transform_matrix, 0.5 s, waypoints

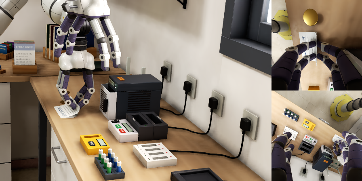R 646 -234 317, 0 0 -100, -72 69 0, 202, tips 29 -117 235, 29 116 235, -29 116 235, -29 -116 235. L 604 65 42, 0 0 -100, 97 26 0, 0, tips 29 9 235, 29 -15 235, -29 -14 234, -29 11 235. Camera 652 -1808 689, 11 95 -30, 99 -9 7
right matrix: -0.690 -0.723 0.000 0.646 -0.723 0.690 0.000 -0.234 0.000 0.000 -1.000 0.317; gripper: 0.202; thumb: 0.029 -0.117 0.235; index: 0.029 0.116 0.235; middle: -0.029 0.116 0.235; ring: -0.029 -0.116 0.235
left matrix: -0.258 0.966 -0.002 0.604 0.966 0.258 0.000 0.065 0.000 -0.002 -1.000 0.042; gripper: 0.000; thumb: 0.029 0.009 0.235; index: 0.029 -0.015 0.235; middle: -0.029 -0.014 0.234; ring: -0.029 0.011 0.235

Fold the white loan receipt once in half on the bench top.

right matrix: -0.690 -0.723 0.000 0.645 -0.723 0.690 0.000 -0.233 0.000 0.000 -1.000 0.317
left matrix: -0.252 0.968 0.003 0.604 0.968 0.252 0.001 0.065 0.000 0.003 -1.000 0.043; gripper: 0.071; thumb: 0.029 0.048 0.234; index: 0.029 -0.048 0.235; middle: -0.029 -0.048 0.234; ring: -0.029 0.049 0.234
